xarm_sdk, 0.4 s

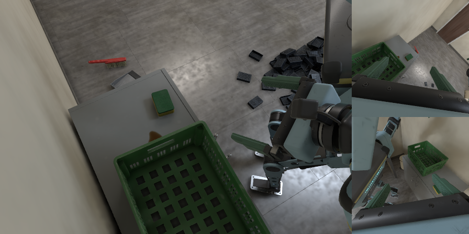R 385 -55 468, -18 79 -59, 91 36 20, 110. L 374 382 498, 71 -35 -61, -25 -93 25, 110. Camera 449 648 930, 12 -44 -89, -96 -27 1
right.set_servo_cartesian([384.9, -55.0, 467.6, 161.1, -51.7, 126.7])
right.set_gripper_position(850)
left.set_servo_cartesian([373.5, 382.1, 497.6, 157.5, -48.4, 2.3])
left.set_gripper_position(850)

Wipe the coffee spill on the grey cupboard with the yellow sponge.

right.set_servo_cartesian([385.2, -55.0, 467.1, 161.1, -51.7, 126.7])
left.set_servo_cartesian([384.4, 388.8, 482.5, 153.7, -47.4, 7.4])
